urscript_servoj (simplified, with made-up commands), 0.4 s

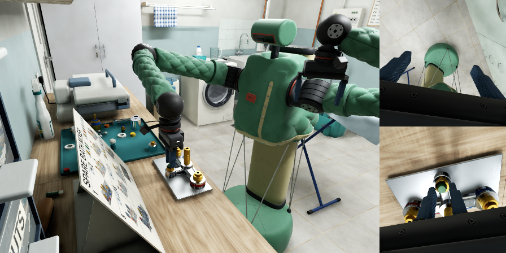R joints 107 20 -106 94 -74 79 -93, 781 60 927, 0 0 -100, -29 -96 0, 24. L joints 131 78 -90 136 -54 110 -85, 416 362 1157, -1 0 -100, 50 -86 0, 110. Torso joints 528. Base. Camera 1226 622 1384, -63 -66 -41, -73 68 2
right: servoj([1.8748, 0.3506, -1.8510, 1.6382, -1.2985, 1.3805, -1.6235])
right: rq_move(198)
left: servoj([2.2815, 1.3556, -1.5665, 2.3744, -0.9369, 1.9233, -1.4796])
left: rq_move(0)
set_torso([0.528])
set_base([0.000, 0.000, 0.0000])

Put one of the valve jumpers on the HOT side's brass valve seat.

right: servoj([1.9390, 0.4148, -1.8242, 1.6671, -1.2488, 1.4398, -1.6570])
left: servoj([2.2817, 1.3545, -1.5665, 2.3749, -0.9366, 1.9229, -1.4783])
set_base([0.000, 0.000, 0.0003])
